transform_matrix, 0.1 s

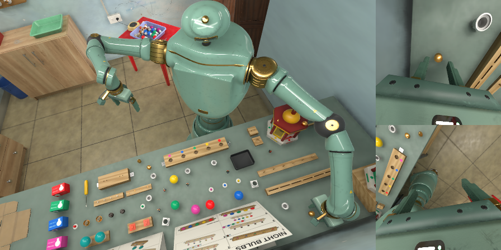R 337 -319 309, -1 0 -100, 0 -100 0, 110. L 430 639 46, 0 0 -100, -76 -65 0, 44. Base. Camera 697 256 1042, -42 -29 -86, -40 91 -11
right matrix: 1.000 0.002 -0.010 0.337 0.002 -1.000 0.005 -0.319 -0.010 -0.005 -1.000 0.309; gripper: 0.110
left matrix: 0.649 -0.761 0.000 0.430 -0.761 -0.649 -0.001 0.639 0.001 0.000 -1.000 0.046; gripper: 0.044
base: 0.000 0.000 0.000

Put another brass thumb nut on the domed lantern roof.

right matrix: 1.000 0.002 -0.010 0.337 0.002 -1.000 0.005 -0.320 -0.010 -0.005 -1.000 0.309
left matrix: 0.651 -0.759 0.000 0.429 -0.759 -0.651 -0.001 0.639 0.000 0.000 -1.000 0.039
